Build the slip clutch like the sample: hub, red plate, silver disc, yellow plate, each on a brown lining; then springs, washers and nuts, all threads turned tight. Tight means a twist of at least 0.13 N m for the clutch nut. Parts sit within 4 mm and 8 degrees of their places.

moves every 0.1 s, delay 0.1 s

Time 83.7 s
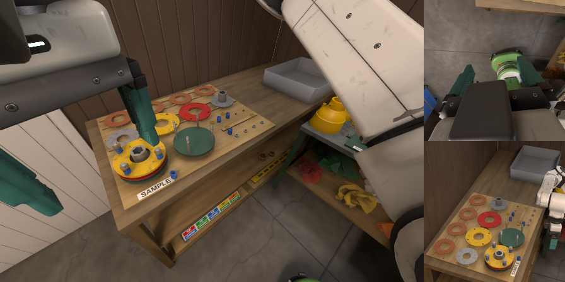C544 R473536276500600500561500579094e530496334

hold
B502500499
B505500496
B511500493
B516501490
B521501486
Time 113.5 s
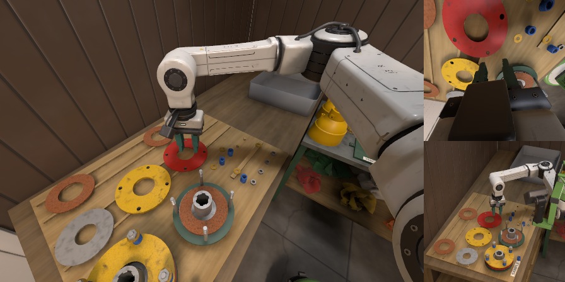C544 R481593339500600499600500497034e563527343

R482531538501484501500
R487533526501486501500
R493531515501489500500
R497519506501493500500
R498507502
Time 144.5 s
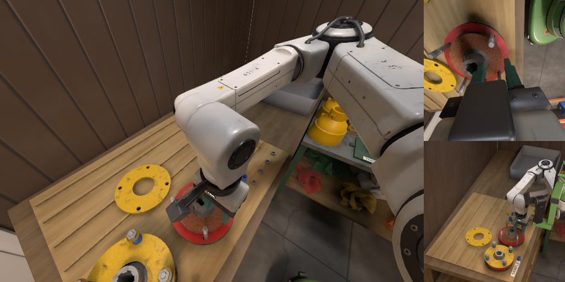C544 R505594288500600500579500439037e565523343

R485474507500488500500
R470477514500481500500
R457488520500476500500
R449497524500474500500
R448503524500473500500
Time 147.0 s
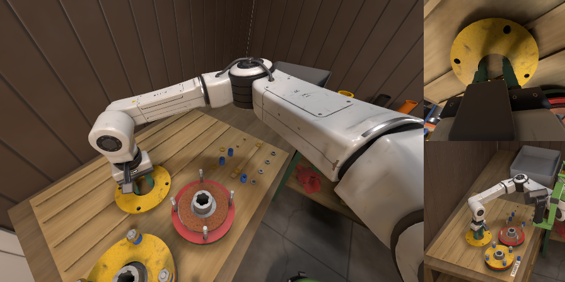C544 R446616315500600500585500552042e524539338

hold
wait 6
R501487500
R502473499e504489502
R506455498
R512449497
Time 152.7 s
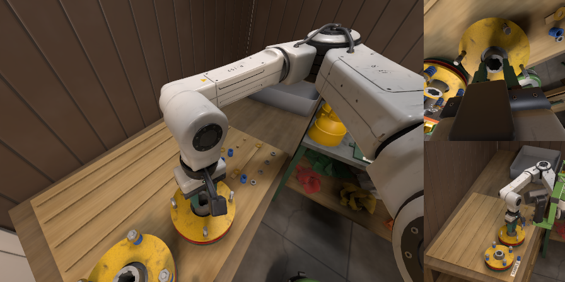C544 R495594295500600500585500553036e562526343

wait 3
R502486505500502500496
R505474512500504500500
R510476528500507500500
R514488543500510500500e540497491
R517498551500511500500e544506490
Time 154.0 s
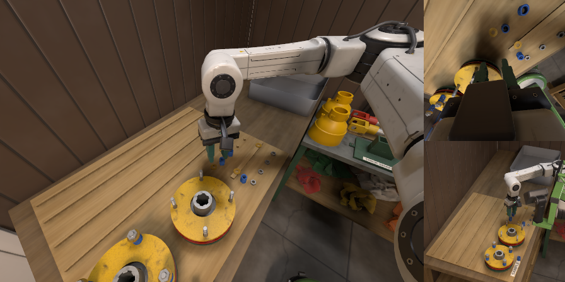C544 R507593332500600499597501526032e590527336

R510532529501509499500
R506530516501507500500
R502518507
R501506502
R500500500
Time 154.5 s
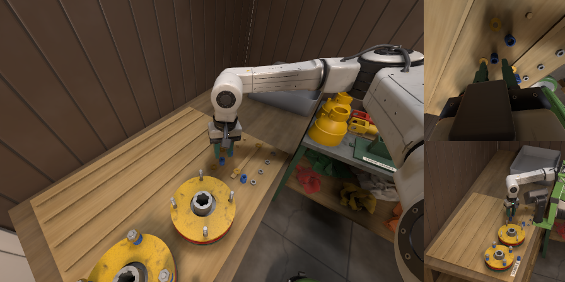C544 R510605341500600500599500516032e592534335

hold
R500501500
R500509499
R500518499
R500519499
R500514499
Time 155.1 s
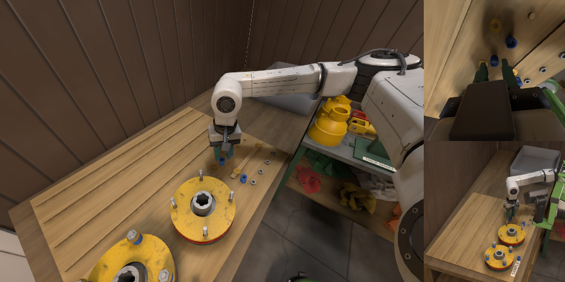C544 R510610341500600500599500516032e591537335

R500507500
R500502500
hold
R500500499500500500468
hold
hold
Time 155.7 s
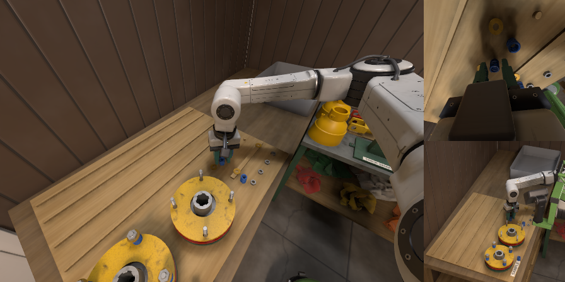C544 R510613340500600500599500516032e591538335

hold
hold
hold
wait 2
R500483500
R499466498
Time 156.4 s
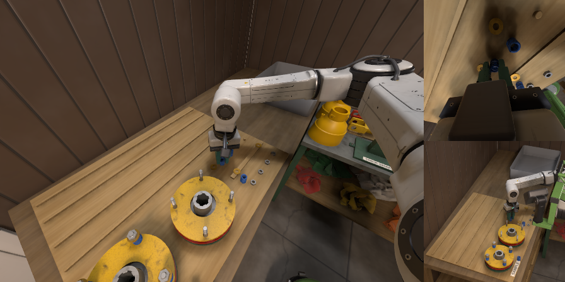C544 R510613340500600500599500516020e591537335

R494455491e497477503
R487454483e489478504
R480457474
R476464467
R472472462
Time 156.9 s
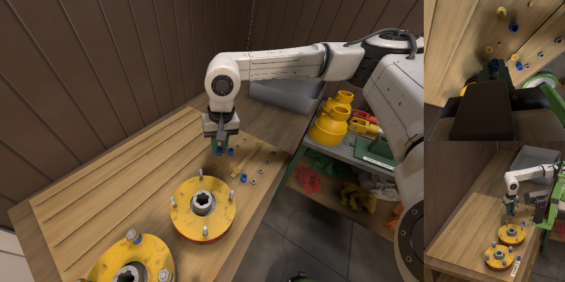C544 R504590332500600501599500516020e585524338

R470478459
R468483457
R468487456
R467491455
R468495456
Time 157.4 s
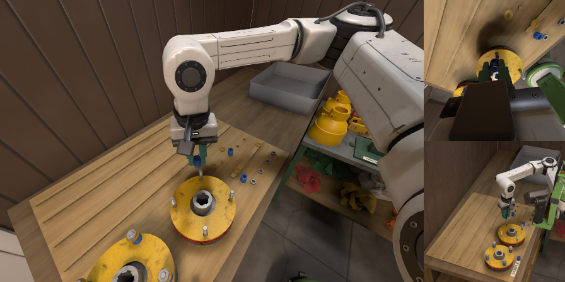C544 R488580310500600500599500516020e561517342

R472499462
R479502470
R488502483
hold
hold
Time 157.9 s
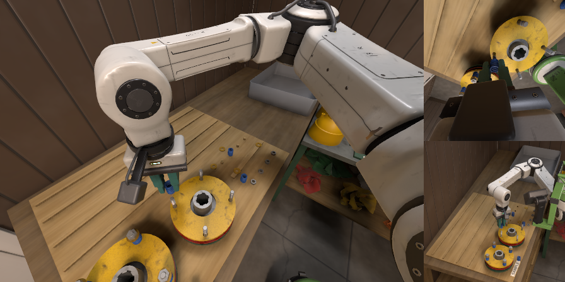C544 R477580295500600500599500516020e544516342

hold
R501507496
R501514493
R501514495
R500511499
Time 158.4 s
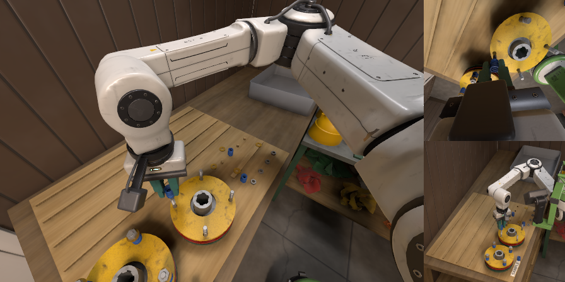C544 R477584293500600500599500516020e543518342

R500515500
R500521500
R501524500
R501522500
R500514499
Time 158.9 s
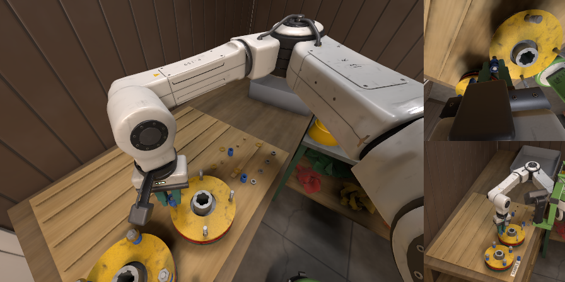C544 R477594293500600500599500516020e542524343

R500505500500500500510
R500500500500500500508
hold
hold
hold
hold
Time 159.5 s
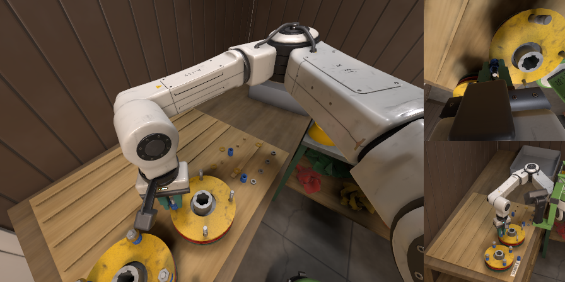C544 R477596293500600500599500516020e542525343

hold
hold
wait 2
R500484500500500500504
R500468501
R502455503500501500500
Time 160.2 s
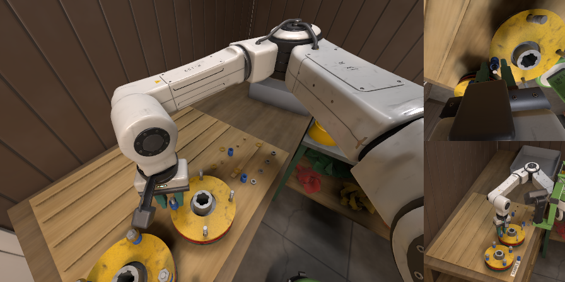C544 R477587293500600500599500516028e543521342

R505451507500502499500
R511452515500503500500
R517459523
R525475533500502500500
R529492540500502499500
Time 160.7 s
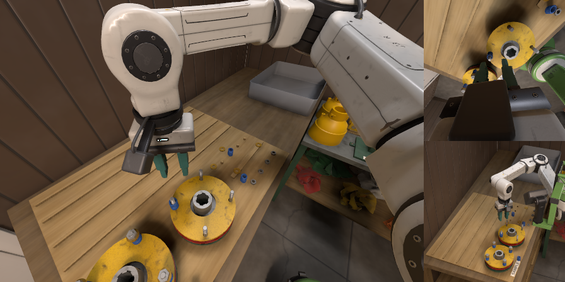C544 R484568303500600500599500512032e557510341

R530507542500502499500
R529516541500502500500
R528522540500502500500
R527526538500502500500
R526529536500502500500
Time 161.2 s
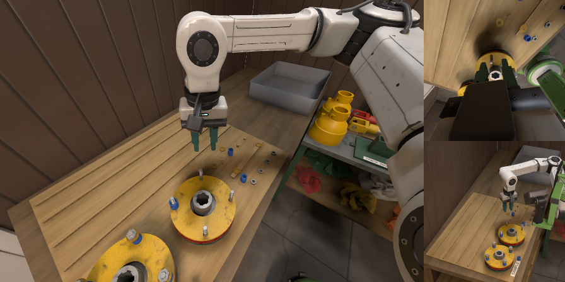C544 R499577324500600500600500508032e580518339

R526530536501502500500
R525532535501502500500
R524533534500503499500
R524535533
R523534531500502500500
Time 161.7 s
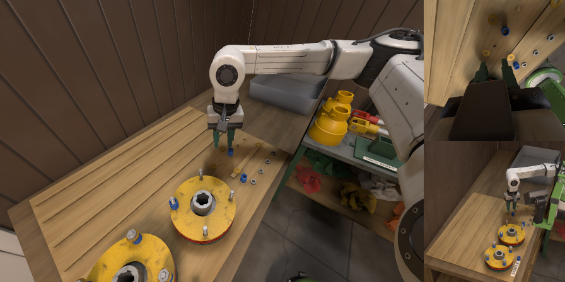C544 R512594343500600499600500504032e594529334

R520530526
R515524521501502500500
R508514512501501500500
hold
hold
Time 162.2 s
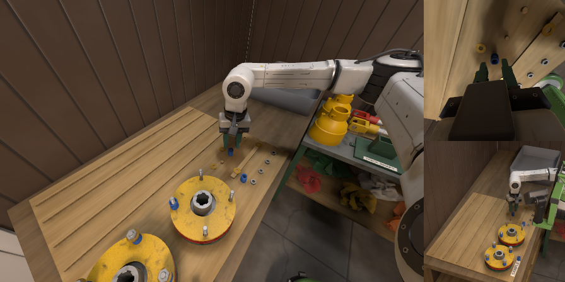C544 R519605351500600500600500502032e598535332

hold
R500509499
R501518499
R501520499
R500515499e499512499
hold
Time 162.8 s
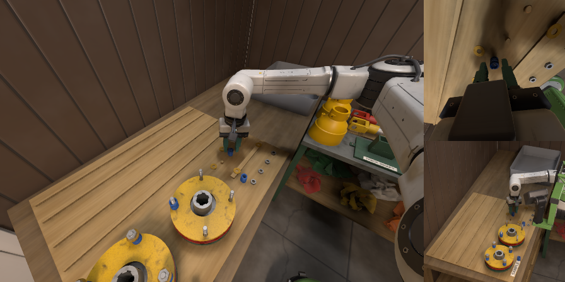C544 R519611351500600500600500502032e598539332

R500502500
hold
R500500500500500500468
hold
hold
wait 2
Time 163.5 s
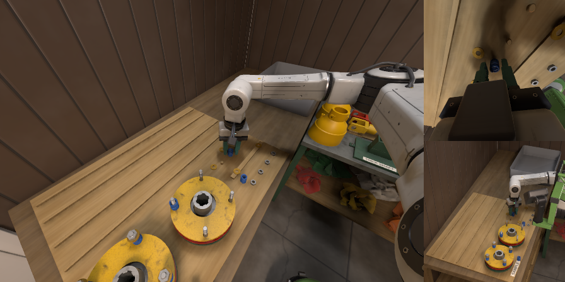C544 R519613351500600500600500502020e598541332

hold
hold
hold
R499485498
R496471494
R489465484
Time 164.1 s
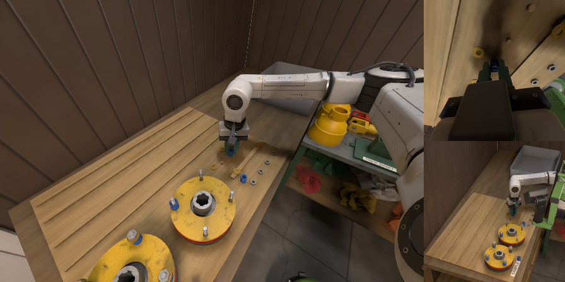C544 R518609351500600500600500502020e598537332

R481467474
R476469467
R475472464
R474474463
R474475463
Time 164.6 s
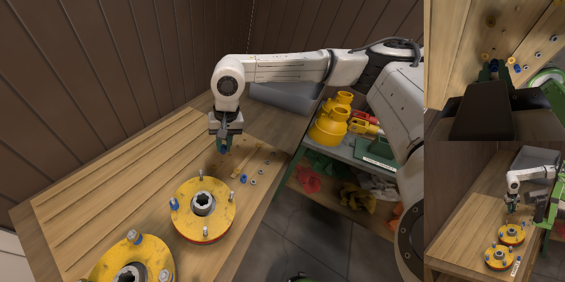C544 R508593335500600500600500502020e588528337

R473476462
R474478463e467490510
R477482468
R482486475
R490492486
